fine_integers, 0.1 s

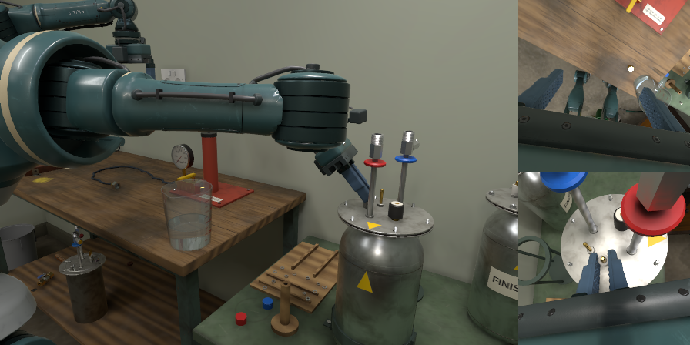R 353 -608 996, -9 -65 -75, -99 12 2, 13. L 483 27 1175, 0 0 -100, 0 -100 0, 110. Base. Camera -317 -609 1231, 91 31 -29, 32 -95 0
35272,-60846,99581,16834,-18815,6095,1315,48333,2703,117518,31416,1,13,11000,0,0,0

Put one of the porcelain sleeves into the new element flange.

35350,-60790,99481,16927,-18750,6130,2815,48381,2684,117495,31418,2,3,11000,1,0,1
